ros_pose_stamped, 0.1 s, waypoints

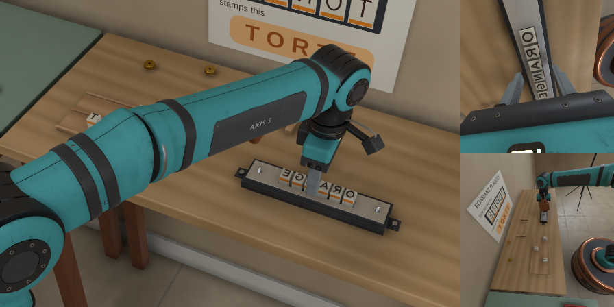R 667 -362 58, 0 0 -100, -100 9 0, 54. Camera -122 -441 897, 67 21 -71, 32 -95 2
pose: {position: {x: 0.6672, y: -0.3625, z: 0.0579}, orientation: {x: 0.674, y: -0.739, z: -0.002, w: 0.000}}
gripper: {position: 0.0542}

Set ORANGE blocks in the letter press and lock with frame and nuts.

pose: {position: {x: 0.6785, y: -0.3433, z: 0.0845}, orientation: {x: 0.673, y: -0.740, z: 0.000, w: 0.002}}
gripper: {position: 0.0384}
